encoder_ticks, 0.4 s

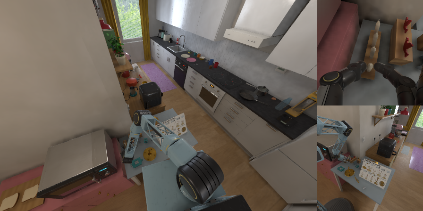R joints -19 101 30 92 23 -61 53, 559 432 82, 63 18 -75, 32 -95 4, 15, tips 0 -20 176, 30 120 162, 0 18 178, -30 120 162. Torso joints 985. Base. Camera 17 184 1336, 66 -17 -73, -25 -97 0
1827,3203,2389,3090,2307,1354,2646,15,0,-20,176,30,120,162,0,18,178,-30,120,162,985,0,0,2048

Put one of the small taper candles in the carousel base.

1827,3203,2389,3090,2307,1354,2646,0,0,-16,175,30,124,157,0,15,177,-30,124,157,985,0,0,2048
